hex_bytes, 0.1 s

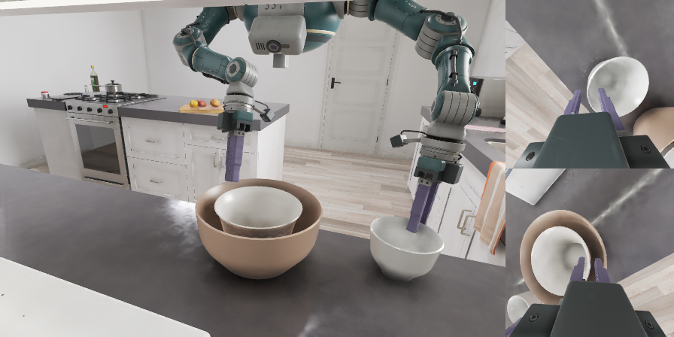R -41 240 580, -8 92 -39, -47 31 83, 19. L 336 302 497, -11 99 -10, -76 -15 -63, 33. Camera 391, 1 36 93, 100 -2 0

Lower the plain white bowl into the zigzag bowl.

8818B974980080080075E7FE80280A800800800FF8
